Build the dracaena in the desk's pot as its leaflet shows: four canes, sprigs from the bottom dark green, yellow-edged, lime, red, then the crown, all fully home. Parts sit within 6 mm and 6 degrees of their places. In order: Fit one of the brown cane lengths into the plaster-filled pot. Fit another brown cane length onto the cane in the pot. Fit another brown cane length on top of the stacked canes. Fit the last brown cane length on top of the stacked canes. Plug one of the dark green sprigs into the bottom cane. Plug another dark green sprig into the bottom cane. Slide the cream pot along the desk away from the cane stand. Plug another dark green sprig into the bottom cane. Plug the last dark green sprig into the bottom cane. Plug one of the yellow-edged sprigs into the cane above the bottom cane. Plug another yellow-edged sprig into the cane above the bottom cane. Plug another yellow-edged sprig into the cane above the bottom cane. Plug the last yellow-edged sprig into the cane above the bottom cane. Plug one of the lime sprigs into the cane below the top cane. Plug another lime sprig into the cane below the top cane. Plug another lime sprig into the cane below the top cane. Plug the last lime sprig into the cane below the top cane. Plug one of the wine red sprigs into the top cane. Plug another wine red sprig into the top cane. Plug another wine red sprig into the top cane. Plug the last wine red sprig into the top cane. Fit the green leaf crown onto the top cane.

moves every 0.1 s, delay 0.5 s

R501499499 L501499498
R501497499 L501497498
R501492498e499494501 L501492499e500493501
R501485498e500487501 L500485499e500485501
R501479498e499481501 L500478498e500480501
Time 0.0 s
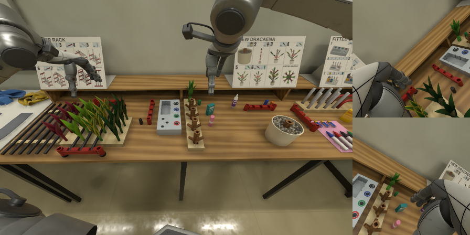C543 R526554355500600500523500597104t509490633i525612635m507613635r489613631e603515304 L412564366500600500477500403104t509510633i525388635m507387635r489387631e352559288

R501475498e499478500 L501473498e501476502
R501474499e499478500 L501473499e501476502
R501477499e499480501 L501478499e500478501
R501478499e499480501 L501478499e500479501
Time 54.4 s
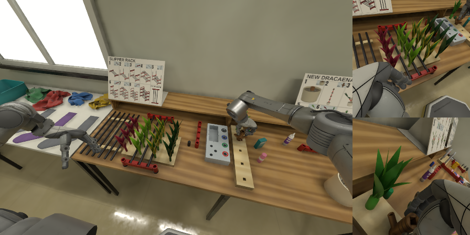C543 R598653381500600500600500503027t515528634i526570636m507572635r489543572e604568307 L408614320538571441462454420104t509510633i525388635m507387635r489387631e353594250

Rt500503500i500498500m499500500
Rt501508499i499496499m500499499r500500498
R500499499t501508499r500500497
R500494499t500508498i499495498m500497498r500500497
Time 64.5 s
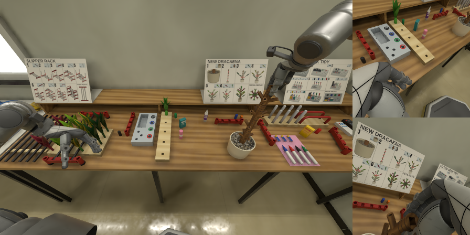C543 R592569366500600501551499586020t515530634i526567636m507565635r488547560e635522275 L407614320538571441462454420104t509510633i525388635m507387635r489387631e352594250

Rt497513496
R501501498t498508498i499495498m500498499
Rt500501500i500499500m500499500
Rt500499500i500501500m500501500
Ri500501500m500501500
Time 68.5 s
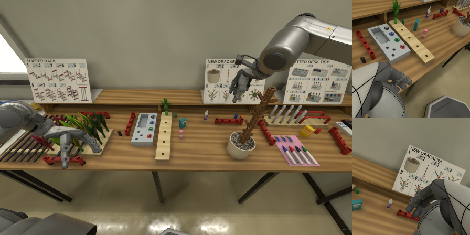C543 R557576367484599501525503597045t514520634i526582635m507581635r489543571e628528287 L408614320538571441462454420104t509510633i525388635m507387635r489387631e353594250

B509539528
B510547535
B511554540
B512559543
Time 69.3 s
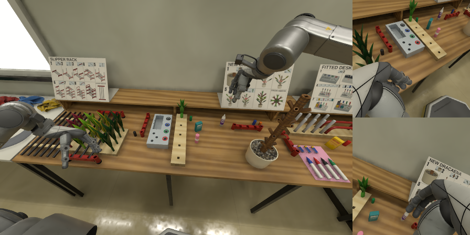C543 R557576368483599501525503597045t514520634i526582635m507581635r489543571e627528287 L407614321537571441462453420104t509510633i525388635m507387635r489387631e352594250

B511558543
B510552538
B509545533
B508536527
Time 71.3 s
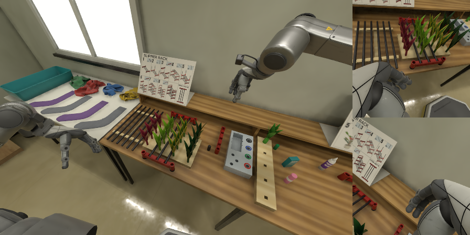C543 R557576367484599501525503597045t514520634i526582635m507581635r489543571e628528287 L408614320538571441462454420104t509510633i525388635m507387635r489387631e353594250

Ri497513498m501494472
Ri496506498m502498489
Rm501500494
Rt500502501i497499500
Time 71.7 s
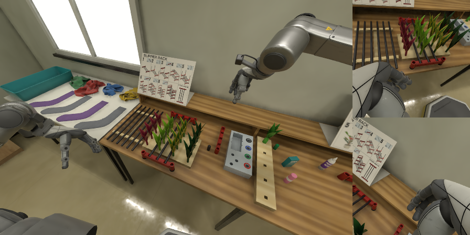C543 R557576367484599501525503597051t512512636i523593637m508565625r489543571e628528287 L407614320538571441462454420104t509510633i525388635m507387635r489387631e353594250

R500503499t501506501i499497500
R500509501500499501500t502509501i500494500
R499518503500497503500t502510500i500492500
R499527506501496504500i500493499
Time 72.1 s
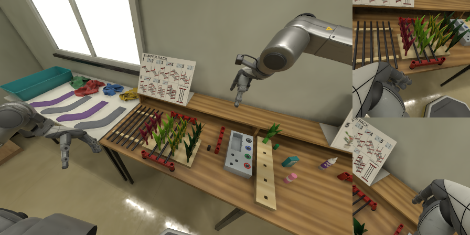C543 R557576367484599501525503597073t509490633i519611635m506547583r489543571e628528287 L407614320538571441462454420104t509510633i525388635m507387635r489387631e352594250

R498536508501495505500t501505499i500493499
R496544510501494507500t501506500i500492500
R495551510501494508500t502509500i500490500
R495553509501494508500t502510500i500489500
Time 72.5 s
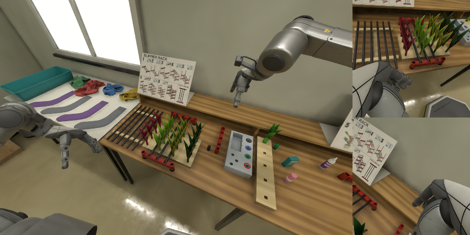C543 R557577368483599501524503597065t509495635i516605636m507547580r489543571e628529288 L408614320538571441462454420104t509510633i525388635m507387635r489387631e353594250

R493554508502494508500t502511500i500489500
R493555508502494507500t502511500i500489500
R492555508502494507500t502509500i500489500
R491554507502494507500t501508500i500495500
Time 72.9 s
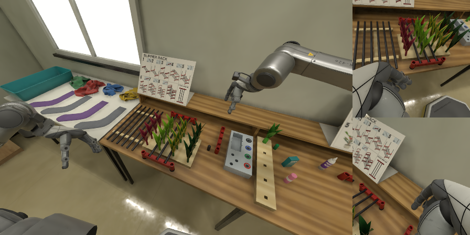C543 R555592372476597500517504598050t511504634i516595635m507547580r489543571e629540289 L408614320538571441462454420104t509510633i525388635m507387635r489387631e352594250

R488553506503495507500t501507500i500495500
R484551505503495507500t500497500i500498500
R483545504502496506500t500502500i501492499m500500499r500500499
R483536502502496505500t500500501i500498500m500501500r500500501
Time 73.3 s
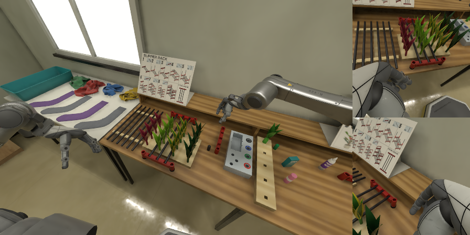C543 R551616376466594498507504600030t513517634i516581636m507547580r489543571e628557290 L407614320538571441462454420104t509510633i525388635m507387635r489387631e352594250

R485526500502497503500t501505500
R489517499501499502500t500501500i499501500m500500501r500500501
R494508499501500502500t500507499i500495499m500500499r500500499
R498502499t500503500i499500500m500499500r500500499
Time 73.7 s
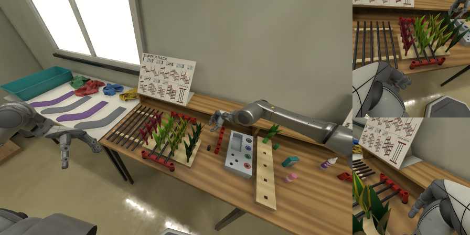C543 R545638379457590497498502600019t514525634i517574636m507547580r489543571e623574290 L407614320538571441462454420104t509510633i525388635m507387635r489387631e352594250

Rm499500500
R500499499m500500501
hold
Ri500501500
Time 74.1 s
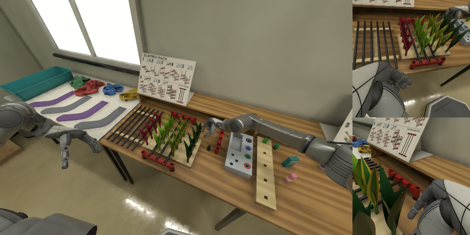C543 R539651380452588496494501600017t515527634i517572636m507547580r489543572e618585291 L407614320538571441462454420104t509510633i525388635m507387635r489387631e353594250

hold
R500498499
hold
hold
R500500499t500501500i500499500
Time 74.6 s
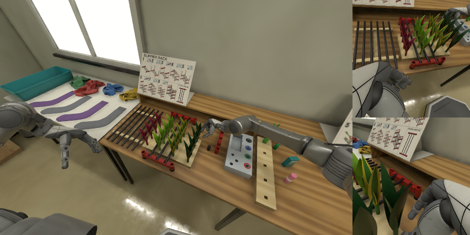C543 R538652380451587497494500600014t515529634i516572636m507547580r489543571e617586291 L408614320538571441462454420104t509510633i525388635m507387635r489387631e353594250

R498504498
R495509498t500506499i500495499m500500499
R493512498500499500500t500501500i500498500
R493513498t500503499i500497499
R492513498t500507498i501493498m500500498r500500498
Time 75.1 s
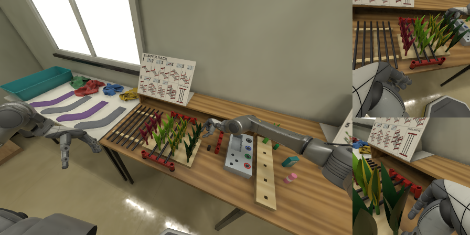C543 R538651380451587497494500600014t515529634i516572636m507547581r489543571e617586291 L408614320538571441462454420104t509510633i525388635m507387635r489387631e353594250

R493513498t499500500i500499500m500500501r500500501
R494512498t500503500i500497500m499500500r500500499
R494510498t500507498i501493498m500500497r500500497
R497505499t499498501i499503501m500500501r500500501
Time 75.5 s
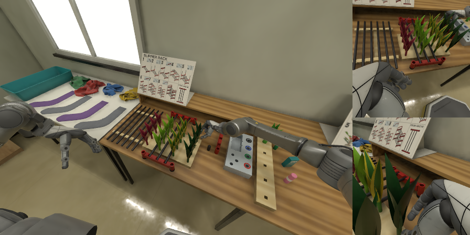C543 R536656380452587496493500600009t516533634i517569635m507547580r489543571e615588292 L408614320538571441462454420104t509510633i525388635m507387635r489387631e353594250

Rt499495501r500500502
Rt499493502i499507502
Rt500497500i500502500
Rt500499500
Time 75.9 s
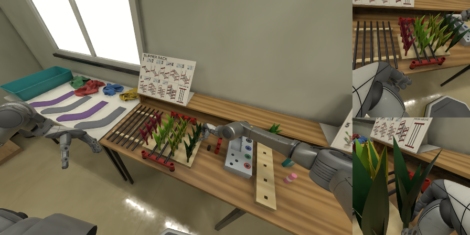C543 R532662380451587496492500600004t516536633i517565635m507547579r489543570e612591292 L408614320538571441462454420104t509510633i525388635m507387635r489387631e353594250

hold
hold
hold
hold
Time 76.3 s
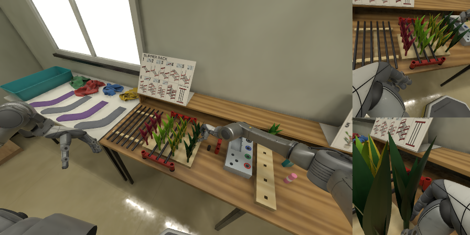C543 R532663380451587497493500600009t516532634i516569636m507547580r489543571e611592293 L408614320538571441462454420104t509510633i525388635m507387635r489387631e353594250

hold
hold
hold
hold
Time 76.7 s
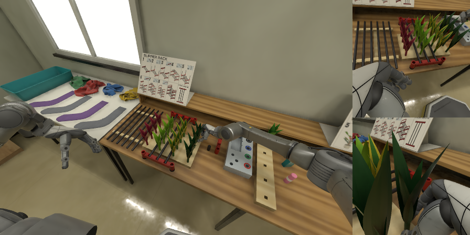C543 R532662380451587497493500600010t516532634i517568635m507547581r489543571e611592293 L408614320538571441462454420104t509510633i525388635m507387635r489387631e353594250

hold
hold
hold
hold
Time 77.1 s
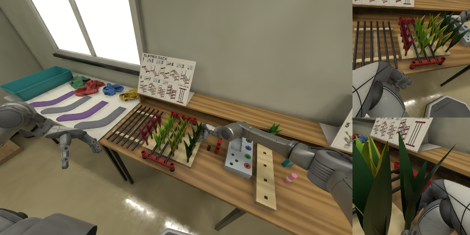C543 R532662380451587497493500600010t516532634i517568635m507547581r489543571e611592293 L408614320538571441462454420104t509510633i525388635m507387635r489387631e353594250

hold
hold
hold
Rt500501500i500499500
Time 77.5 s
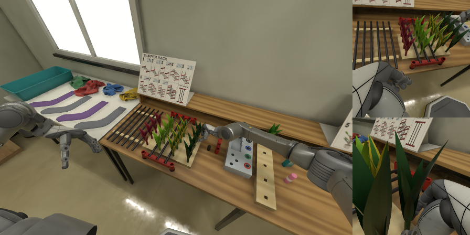C543 R532662380451587497493500600010t516532634i517568635m507547581r489543571e611592293 L408614320538571441462454420104t509510633i525388635m507387635r489387631e353594250

Rt501505500i500496500
hold
Ri500496500
Rt501504500i501496500
Ri501496500
Rt500501500i500497500
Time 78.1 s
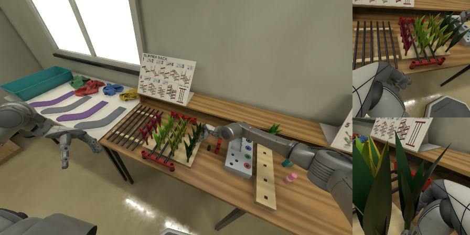C543 R532662380451587497493500600009t516533634i517568635m507547581r489543571e611592293 L408614320538571441462454420104t509510633i525388635m507387635r489387631e353594250

Rt500503499i500496499m500500499r500500499
Rt501507497i501492497m500500497r500500497
Rt501510497i502491497m500500496
Rt501511497i502491497r500500497
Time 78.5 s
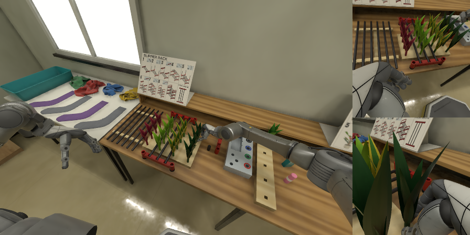C543 R532662380451587497493500600001t516538634i517563636m507547581r489543571e611592293 L408614320538571441462454420104t509510633i525388635m507387635r489387631e353594250

R500494498t501511497i501491497m500500497r500500497
R500489498t501510497m500500497r500500497
R501486499t501510497i501490496m500500497r500500497
R501484499t501510497m500500497r500501497
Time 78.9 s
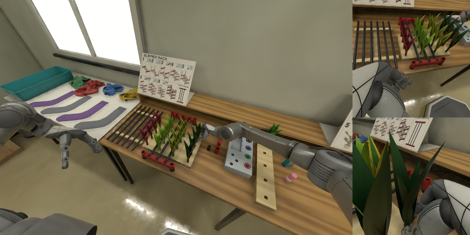C543 R532662380451587497493500600000t517538634i517561635m507547579r489543569e611592293 L408614320538571441462454420104t509510633i525388635m507387635r489387631e353594250

R503483500499500499500t501510497m500500497r500501497
R505482502497500499500t501511497m500500497r500501497
R510476502496500499500t501511497m500500497
R516470501494501498500t501510497m500500497r500501498
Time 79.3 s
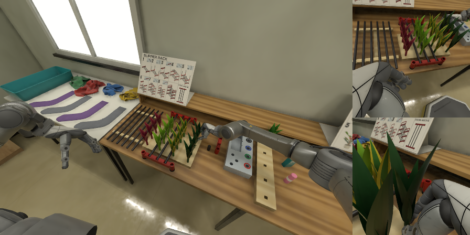C543 R532660380451587497493500600000t517539634i517561635m507547575r489543566e612591293 L408614320538571441462454420104t509510633i525388635m507387635r489387631e353594250

R524463498493502496500
R530460493492503495500t501510497m500501498r500502499
R533459488491504494500t501510497
R534459484491505494500t501510497
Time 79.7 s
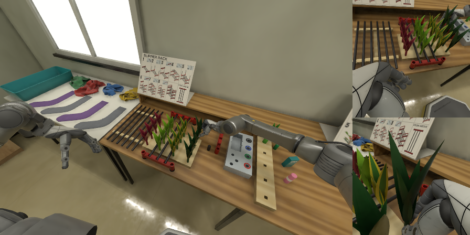C543 R533653380452588494493503600000t517539634i517561635m507547571r489545562e614586294 L408614320538571441462454420104t509510633i525388635m507387635r489387631e353594250

R534459481491505494500t501510497
R534460479491505493500t501510497
R532459479491506493500t501510497
R530458478491506493500t501510497
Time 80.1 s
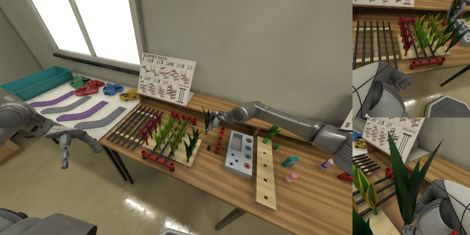C543 R544637379457589487497513599000t517540634i517561635m507548568r489546560e620575294 L408614320538571441462454420104t509510633i525388635m507387635r489387631e353594250

R528459478491506493500t501510497
R526461478492506494500t501510497
R523465480493505495500t501510497
R519471483495503496500t501509497
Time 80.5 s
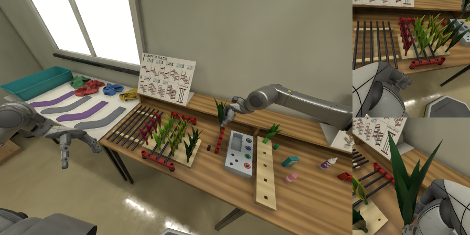C543 R558620371464591479508525596000t517540634i517561635m507548568r489547560e628559289 L407614320538571441462454420104t509510633i525388635m507387635r489387631e352594250

R514480488496502497500t501509497
R509487492497501498500t501510497
R505493496t501510497
Rt500510497
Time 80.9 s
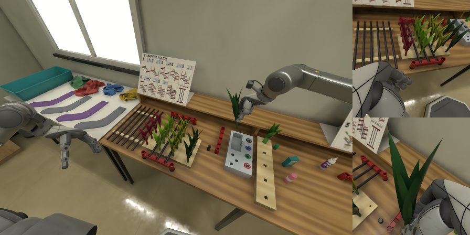C543 R570603361470591472519534592000t517540634i517561635m507548568r489547560e633545283 L407614320538571441462454420104t509510633i525388635m507387635r489387631e352594250

Rt500509497
Rt500509497
Rt500510497
R501499498500501500500t500510497
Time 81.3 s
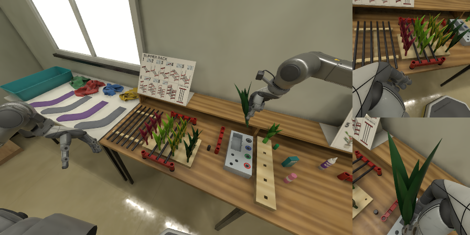C543 R575596357472591469523538590000t517540634i517561635m507548568r489547560e635539280 L407614320538571441462454420104t509510633i525388635m507387635r489387631e352594250

Rt500510497 B500498500
Rt500510497 B499492498
Rt500510497 B498483495
R503500498t500510497 B497472492
Rt500510497 B497462489
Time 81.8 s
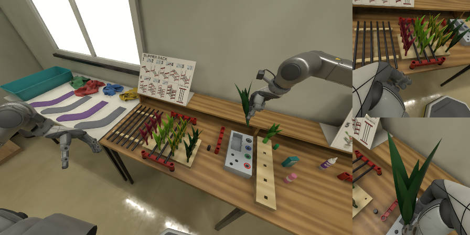C543 R575596357473591468523538589000t517540634i517561635m507548568r489547560e635539280 L407614320538571441462454420104t509510633i525388635m507387635r489387631e352594250

Rt500510497 B496454487
Rt500510497 B495447485
Rt500510497 B494442483
Rt500510497 B493437482
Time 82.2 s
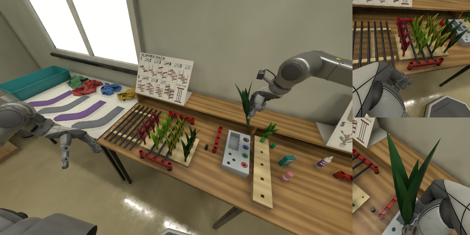C543 R576595356473591468524538589000t517540634i517561635m507548568r489547560e636538280 L408614320538571441462454420104t509510633i525388635m507387635r489387631e353594250

Rt500510497 B493434481
Rt500510497 B493432480
Rt500510497 B493431480
Rt500510497 B493432481
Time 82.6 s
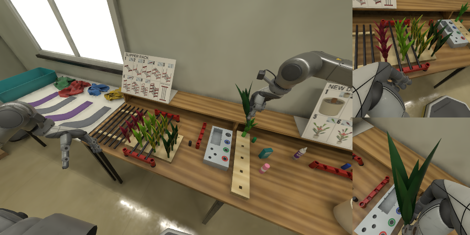C543 R576596357472591468524538589000t517540634i517561635m507548568r489547560e632538281 L408614320537571441462454420104t509510633i525388635m507387635r489387631e349594250

Rt500510497 B493436482
Rt500510497 B494440482
Rt500510497 B495446484
Rt500510497 B495452486
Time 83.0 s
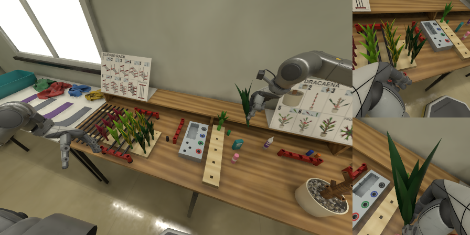C543 R575596357472591468524538589000t517540634i517561635m507548568r489547560e631538282 L408614320538571441462454420104t509510633i525388635m507387635r489387631e349594250

Rt500510497 B496460489
Rt500510497 B497469491
Rt500510496 B498478493
Rt500510496 B499488496
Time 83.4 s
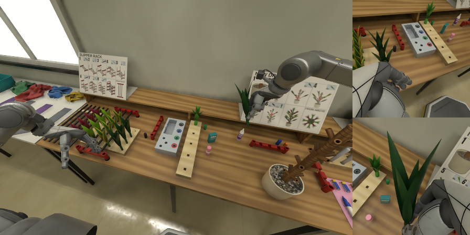C543 R575596357472591469524538589000t517540634i517561635m507548568r489547560e631538282 L407614320537572441462454420104t509510633i525388635m507387635r489387631e349594250

Rt500510497
Rt500509497
Rt500509497
Rt500510497
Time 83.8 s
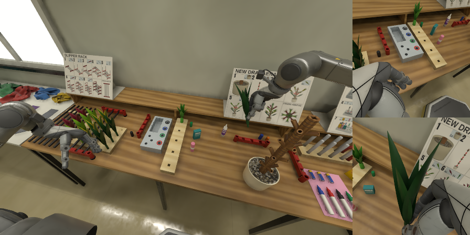C543 R575596357472591469524538589000t517540634i517561635m507548568r489547560e633538281 L407613320537572441462454420104t509510633i525388635m507387635r489387631e350594250

Rt500510497
Rt500510497
Rt500510497
Rt500510497
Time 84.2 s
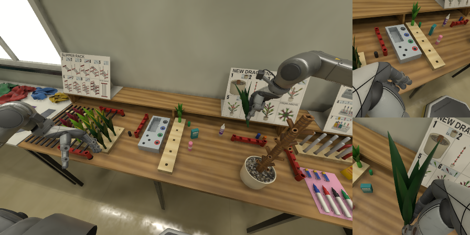C543 R575596357472591468524538589000t517540634i517561635m507548568r489547560e636538280 L407614320538571441462454420104t509510633i525388635m507387635r489387631e353594250

Rt500510497
Rt500510497
R503501498t500510497
R506504497498501502500t500510497
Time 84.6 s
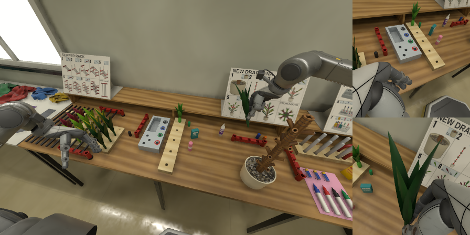C543 R575596357472591468524538589000t517540634i517561635m507548568r489547560e635538280 L407614320538571441462454420104t509510633i525388635m507387635r489387631e352594250

R511509496496502504500t500510497
R516514495495502505500t500510497
R523520493493503507500t500510497
R529526491491504509500t500510497
